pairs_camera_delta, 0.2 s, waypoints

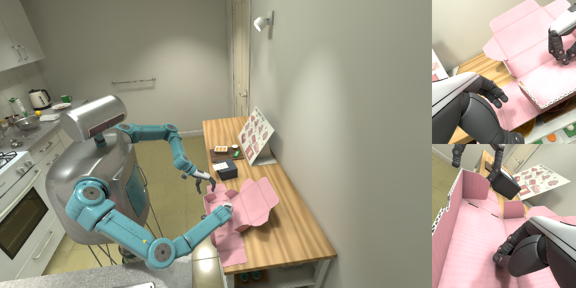R 59 380 1093, 9 76 64, 34 -63 70, 0, tips 13 48 122, 21 48 124, 5 48 123. L -56 266 1221, 14 94 30, -97 19 -15, 58, tips 15 -11 124, 22 -83 125, 4 -83 126. Base. Camera 911, -6 -85 -52

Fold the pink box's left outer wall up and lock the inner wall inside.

R: position x=-2 y=+14 z=+5 rotation rx=-0.9 ry=-0.3 rz=+0.8 grip=+1 thumb thumb_x=+7 thumb_y=+33 thumb_z=-20 index index_x=-2 index_y=-23 index_z=-14 middle middle_x=+0 middle_y=-11 middle_z=-7 | L: position x=-7 y=-20 z=+46 rotation rx=+10.0 ry=-6.5 rz=-13.6 grip=+2 thumb thumb_x=+0 thumb_y=+1 thumb_z=+0 index index_x=+0 index_y=-1 index_z=+0 middle middle_x=+0 middle_y=-1 middle_z=+0 | base forward=+0 left=+0 turn_left=+0.0
